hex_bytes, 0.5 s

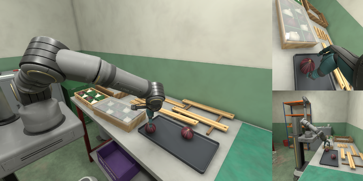R 53 368 509, 0 100 0, 9 0 100, 43, tips 13 1 105, 13 78 105, 5 36 62. Base. Camera 1204, -2 38 92, 100 4 0

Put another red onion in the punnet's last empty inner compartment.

804806818800800800780800800800800800800800800800800800800
